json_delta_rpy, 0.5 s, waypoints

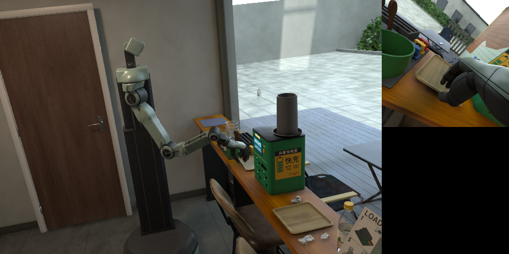R 345 587 43, 1 17 -99, 6 98 17, 21, tips 20 36 149, 30 76 150, 8 76 150, -13 48 80. Base. Camera 2092 13 881, -94 15 -31, 19 98 -11

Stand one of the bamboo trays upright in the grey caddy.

{"arm": {"position": {"x": -0.9, "y": -3.6, "z": -18.4}, "rotation": {"roll": 0.6, "pitch": -0.1, "yaw": 0.0}, "index": {"index_x": 0.5, "index_y": -0.7, "index_z": 0.2}, "middle": {"middle_x": 0.0, "middle_y": -0.6, "middle_z": 0.2}, "ring": {"ring_x": 0.0, "ring_y": -0.2, "ring_z": 0.6}}}
